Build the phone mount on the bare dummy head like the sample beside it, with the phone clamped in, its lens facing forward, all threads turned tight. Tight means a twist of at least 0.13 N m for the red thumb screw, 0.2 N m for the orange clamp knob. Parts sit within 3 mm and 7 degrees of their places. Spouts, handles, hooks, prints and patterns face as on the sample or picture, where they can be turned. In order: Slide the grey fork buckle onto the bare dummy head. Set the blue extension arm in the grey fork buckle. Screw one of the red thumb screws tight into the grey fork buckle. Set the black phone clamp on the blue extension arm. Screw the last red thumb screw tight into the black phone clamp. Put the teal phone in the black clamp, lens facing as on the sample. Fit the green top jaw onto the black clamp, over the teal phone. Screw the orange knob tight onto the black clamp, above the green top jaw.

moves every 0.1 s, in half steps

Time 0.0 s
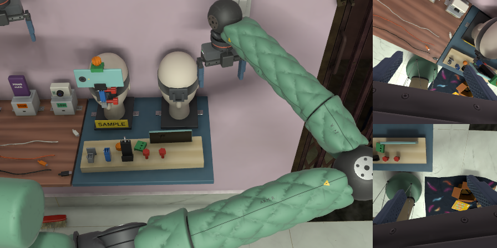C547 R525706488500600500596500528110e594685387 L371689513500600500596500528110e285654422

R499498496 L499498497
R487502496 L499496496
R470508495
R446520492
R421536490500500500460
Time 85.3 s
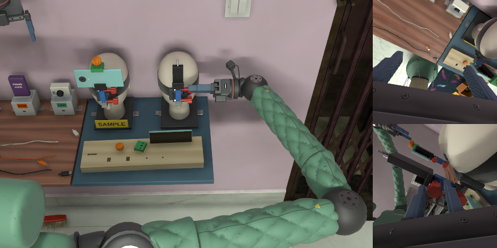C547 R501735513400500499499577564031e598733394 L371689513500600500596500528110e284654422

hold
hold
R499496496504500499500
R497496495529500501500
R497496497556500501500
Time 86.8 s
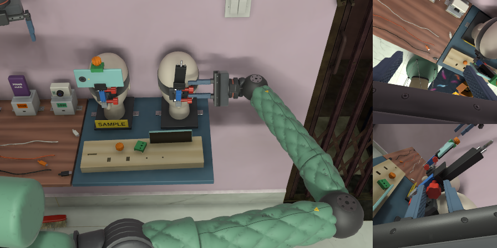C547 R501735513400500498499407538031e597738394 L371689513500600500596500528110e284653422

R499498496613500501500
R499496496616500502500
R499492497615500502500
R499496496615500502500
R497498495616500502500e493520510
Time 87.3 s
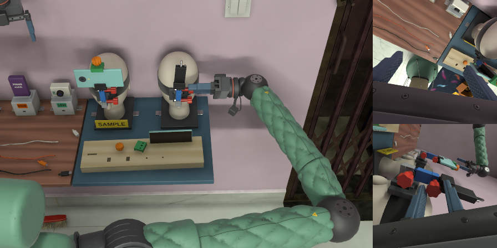C547 R501735513400500498501416445031e596744394 L371689513500600500596500528110e285654422

R497496495616500502500
R499496496615500500500e488540511
R499498496617500501500
R499496497616500502500e474578517
R499496497615500502500
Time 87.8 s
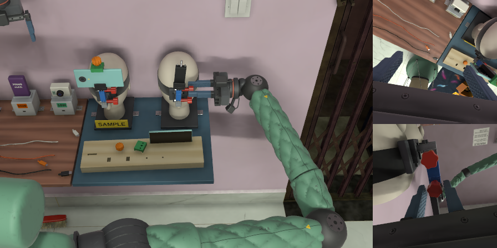C547 R501735513400500498502521402031e592761395 L371689513500600500596500528110e284654422

R497496495617500501500e454600526
R497496495617500501500
R499496497615500502500e439602536
R499496497616500502500
R499496497602500500500e434582538
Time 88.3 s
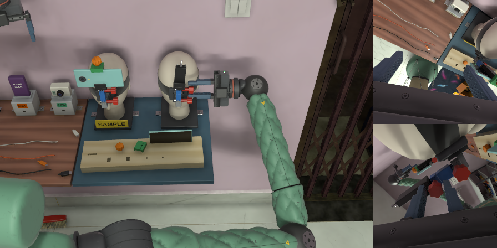C547 R501735513400500499500597475031e576790402 L371689513500600500596500528110e284654422

R497496497582500500500
R499496496556500501483
R499498496525500501500
hold
hold
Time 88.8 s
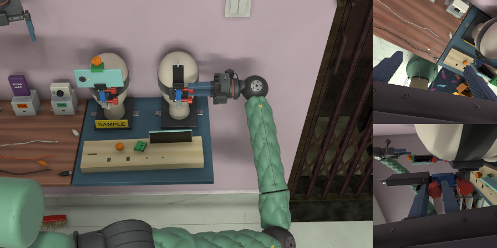C547 R501736513400500499499598518024e568800405 L371689513500600500596500528110e284654422

hold
hold
hold
hold
R499494497473500500500e521474498
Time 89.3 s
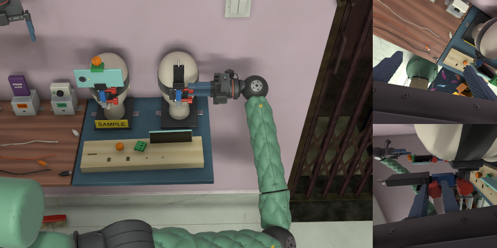C547 R501736513400500499500598518023e568799405 L371689513500600500596500528110e284654422

R499494497444498499500
R499496496419498498500
R499496496400500498500e560416477
R499496496392500498500
R499496496390500497500e558396480
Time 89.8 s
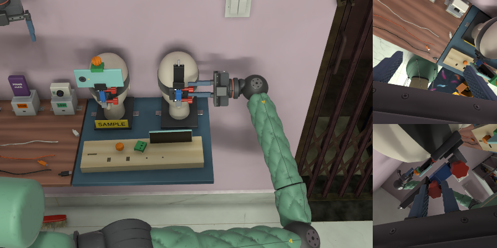C547 R501735513400500498501587451023e582781399 L371689513500600500596500528110e284654422

R499498497390500497500
R499496497390500497500e545392489
R501496498392502498500
R501496496390500497500e530398499
R499496496390500497500
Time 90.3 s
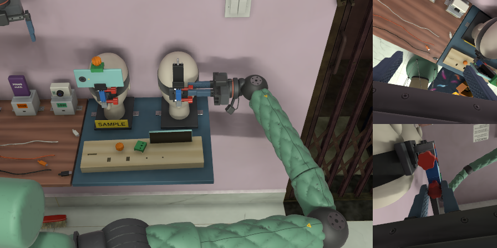C547 R501735513400500498502492400023e594754395 L371689513500600500596500528110e284654422

R499496497390500497500
R501498496392500498500e510432507
R501498496392500498500
R499498496390500495500
R499498496392498496500
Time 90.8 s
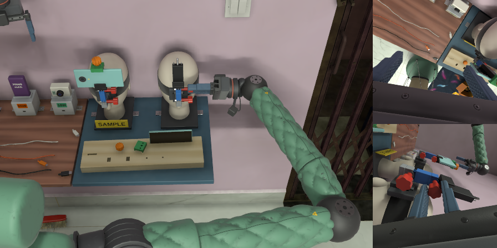C547 R501735513400499498502415448023e596742394 L371689513500600500596500528110e284654422

R501498496390498495500
R501498496389500495500
R501498496392500496500e501466511
R501498496392500496500
R499498496390498495500
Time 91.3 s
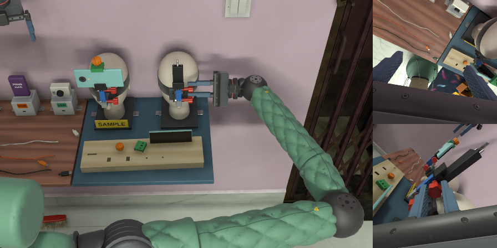C547 R501735513400499498500417556023e597737394 L371689513500600500596500528110e284654422

R499498496390498497500
R501496498390500497500
R501496498390500495500
R499496496390500497500
R499496496392500498500
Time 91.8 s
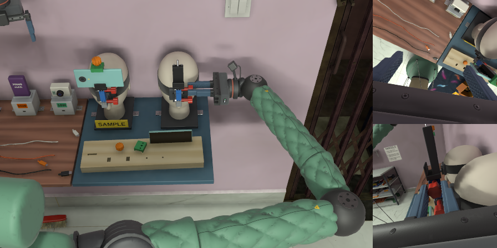C547 R501735513400500499499507600023e597735394 L371689513500600500596500528110e284654422

R499496496392498498500e500470515
R499496496392498498500
R499496496389500499500
R499496497398500498510
R499496497437500499509
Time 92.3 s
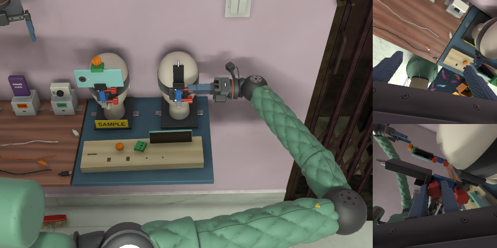C547 R501736513400500499499588547023e598732394 L371689513500600500596500528110e284654422

R499496496477500499500
R499496496
hold
hold
R499496497529500501500
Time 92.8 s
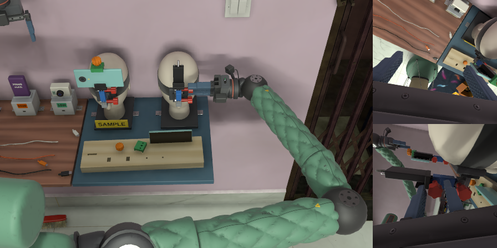C547 R501736513400500499500593538032e598732394 L371689513500600500596500528110e284654422

R499496497560500502500
R499496497584500501500
R499496496601500500500
R499496496604500501500e498486514
R497496497608500502500
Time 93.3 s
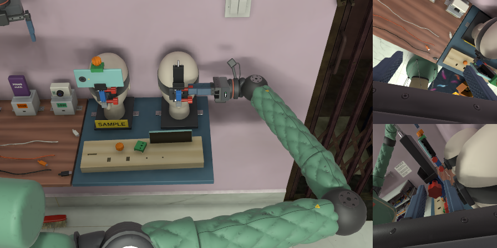C547 R501736513400500498498528596032e598733394 L371689513500600500596500528110e284654422

R497496497609500500500
R499494497609500500500
R499496496609500500500
R499496496608500502500
R499496496610500503500
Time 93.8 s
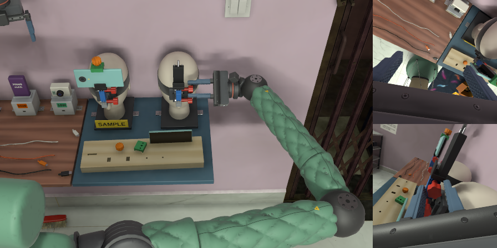C547 R501735513400500498499440580032e597736394 L371689513500600500596500528110e285654422

R499496497609500500500e496494511
R499496497611500501500
R499496496611500501500e498490512
R499498496611500501500
R497496497613500501500
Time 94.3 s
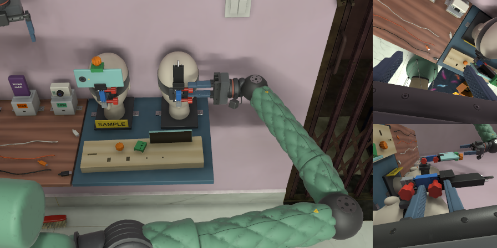C547 R501735513400500498500402478032e597739394 L371689513500600500596500528110e284654422

R499494497613500501500
R499498496615500502500
R499496496613500501500
R499496496613500501500e492524512
R499496496613500501500
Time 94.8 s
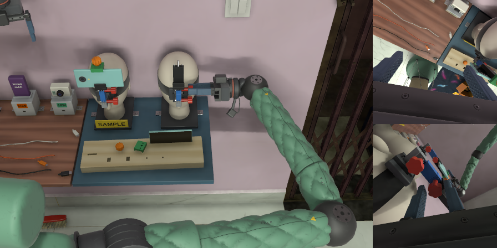C547 R501736513400500498501473404032e595748394 L371689513500600500596500528110e284654422

R497496495613500501500
R497496495615500502500e474578517
R499496497615498500500
R499496497613500501500e459592525
R497496497613500501500
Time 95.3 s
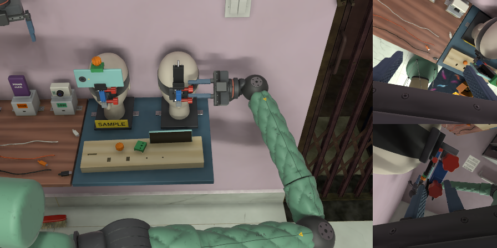C547 R501736513400500499501573431032e588770397 L371689513500600500596500528110e284654422

R497496495615500502500e440604532
R499496496613500501500
R499496497604500501500e434588538
R499496497582500500500
R499496497554500500482
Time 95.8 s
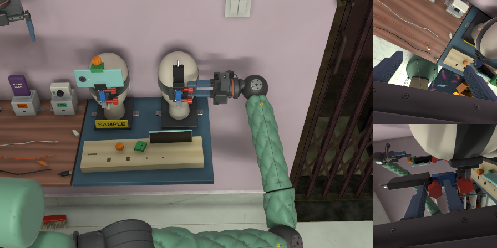C547 R501735513400500499500599510032e572795404 L371689513500600500596500528110e284654422

R499496496523500501500
hold
hold
hold
R499496497
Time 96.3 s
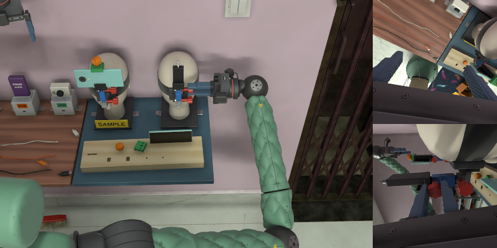C547 R501735513400500499500598520022e570798405 L371689513500600500596500528110e284654422

hold
hold
R499496497469500499500
R499496497435500499500e544446486
R499496496412500500500
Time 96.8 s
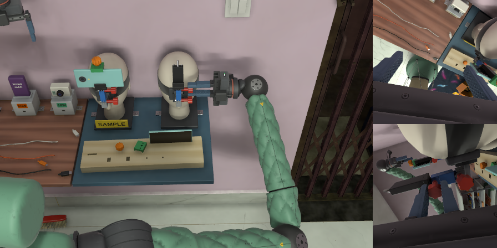C547 R501736513400500499500599488022e574792403 L371689513500600500596500528110e285654422

R499496496398500498500e561408479
R499496496392500498500
R499496496392500498500e553396485
R501496498387500499500
R501496498391500500500e540392493
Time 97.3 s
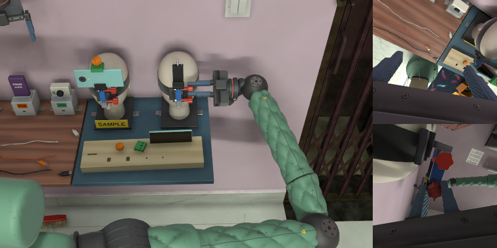C547 R501735513400500498502550414022e590766396 L371689513500600500596500528110e284654422

R499496497390500497500
R499496496392500498500
R499496496392500498500
R499496496392500498500e512428508
R499496496392500498500
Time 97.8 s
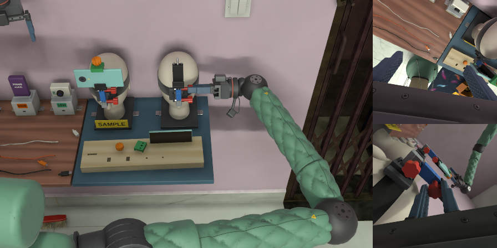C547 R501735513400500498502442418022e596746394 L371689513500600500596500528110e284654422

R499496496390500497500
R499496496390500497500
R499496496390500497500e503454511
R499496496392500498500
R499498496392500498490
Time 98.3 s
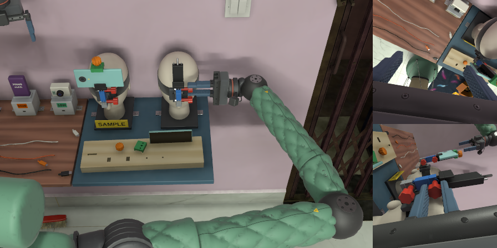C547 R501735513400500498500400508022e597738394 L371689513500600500596500528110e284654422

R499498497392500498500
R499498497388500497500
R499498497390498497500
R499498496390498497500
R499498496390500497500
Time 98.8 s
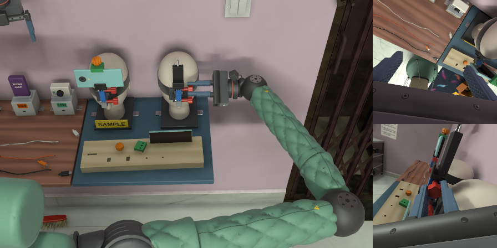C547 R501735513400499498499457590022e597735394 L371689513500600500596500528110e284654422

R499498497390500495500e500470513
R499498497388500497500
R499498497386498496500
R499498497388498497500
R499498497392500498500
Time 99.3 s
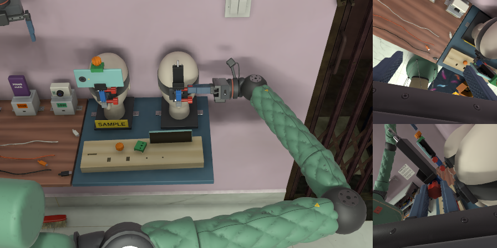C547 R501735513400500498498557582022e597733394 L371689513500600500596500528110e285654422

R499498496390500497500
R499496496398500498510
R499496497438500498500
R499496496480500498500
R499496496
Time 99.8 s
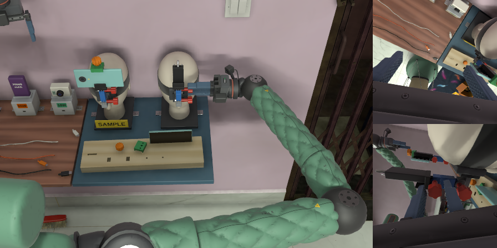C547 R501736513400500499500593536032e598733394 L371689513500600500596500528110e285654422

hold
hold
R497496497527500500500
R499496497558500501500e498482514
R499496497584500501500
R497496495600498502500
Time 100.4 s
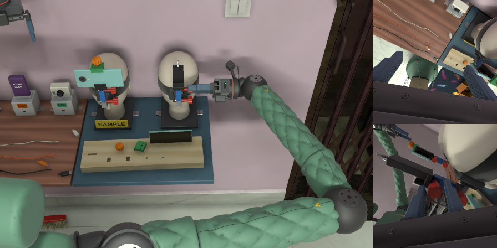C547 R501735513400500499499579562032e598732394 L371689513500600500596500528110e284654422

R499496496608498502500
R499496497611500501500
R499496497611502501500
R499496497608500502500
R499496496608500502500
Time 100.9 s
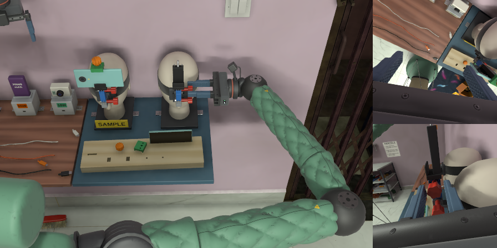C547 R501736513400500498498478597032e597734394 L371689513500600500596500528110e284654422

R499496496608500502500e499488510
R499496497608500502500
R497496497607500500500
R499494497611500501500
R499496496608500502500
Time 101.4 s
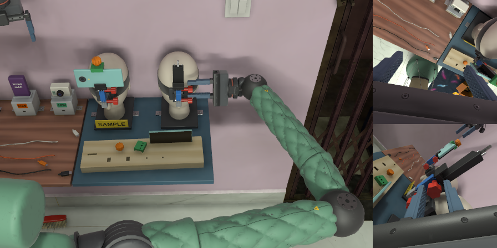C547 R500735513400500498499405530032e597736394 L371689513500600500596500528110e285654422

R499496496608500502500
R499496496613500501500
R499496497604500501500
R499496497585500501500e496496511
R499496496558500501482
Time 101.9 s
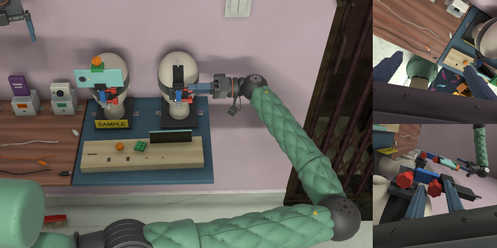C547 R501735513400500498501420440032e596742394 L371689513500600500596500528110e284654422

R497496495529500501500
R497498495
hold
hold
hold
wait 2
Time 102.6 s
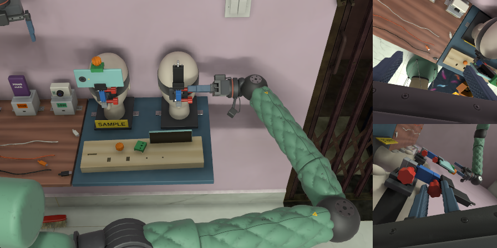C547 R501735513400500498501429430023e596743394 L371689513500600500596500528110e284654422

R499496496473500498500
R499496496446500498500
R497496495421500499500
R497496497402500499500
R499496497394500499500
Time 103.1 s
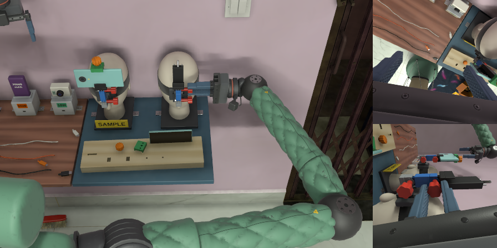C547 R500736513400500498500401489023e597740394 L371689513500600500596500528110e284654422

R499496496394500499500e500462513
R497496495392500498500
R497496495392498498500
R499496496394500499500
R499494497396500499500
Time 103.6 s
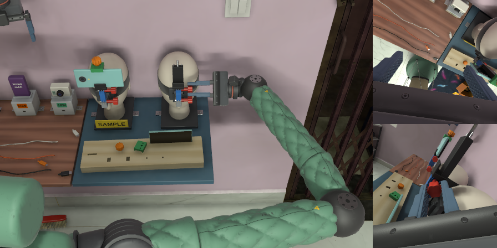C547 R500736513400500498499437578023e597736394 L371689513500600500596500528110e284653422

R499496497394500499500
R499496496392498498500
R500496494394498499500
R499496496538500499500
hold
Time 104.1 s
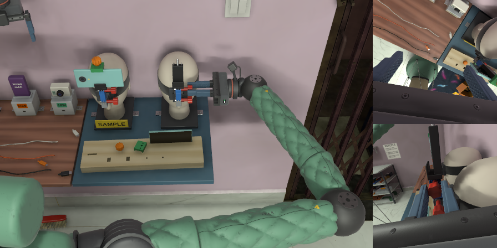C547 R500735513400500498498482598023e597735394 L371689513500600500596500528110e284653422

hold
R499498502515502500500
hold
hold
R499498497496502499500
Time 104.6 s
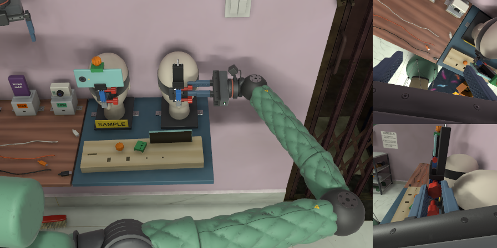C547 R500735513400500498498469595023e597735394 L371689513500600500596500528110e284654422

R499498497488502498500
R499498497482502499500
R499498496477500499500
R499498496475498499500
R499498496478498497500
